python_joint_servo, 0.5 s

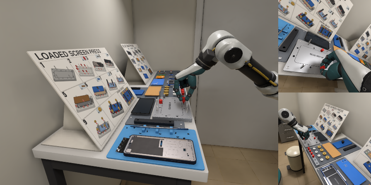R joints 24 26 108 7 -94 31, 517 -397 38, 0 -1 -100, 87 -49 1, 5, tips 15 37 124, 24 57 125, 6 56 125, -10 42 56, -22 42 51. Torso joints 273. Base. Camera 651 146 240, 7 -95 -31, -100 -6 -6
arm.servo_j([0.422, 0.448, 1.892, 0.121, -1.643, 0.538])
arm.gripper.move(0.005)
arm.move_thumb(0.015, 0.037, 0.124)
arm.move_index(0.024, 0.057, 0.125)
arm.move_middle(0.006, 0.056, 0.125)
arm.move_ring(-0.010, 0.042, 0.056)
arm.move_little(-0.022, 0.042, 0.051)
torso.move(0.273)
base.move(0.000, 0.000, 0.000)

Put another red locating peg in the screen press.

arm.servo_j([0.413, 0.457, 1.891, 0.131, -1.633, 0.543])
arm.gripper.move(0.000)
arm.move_thumb(0.017, 0.051, 0.119)
arm.move_index(0.022, 0.049, 0.122)
arm.move_middle(0.006, 0.048, 0.121)
arm.move_ring(-0.011, 0.042, 0.057)
